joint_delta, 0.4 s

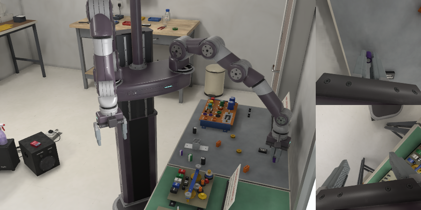R joints 16 18 23 127 0 11 -16, 321 -260 245, 0 0 -100, 0 100 0, 94. L joints 31 79 28 27 0 45 90, 502 456 38, 0 1 -100, -86 -52 -1, 14. Torso joints 907. Base. Camera 1322 -489 938, -81 35 -47, 40 91 -1

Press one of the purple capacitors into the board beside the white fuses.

R500499500501500500499500 L517281633639501450387487 B500500500
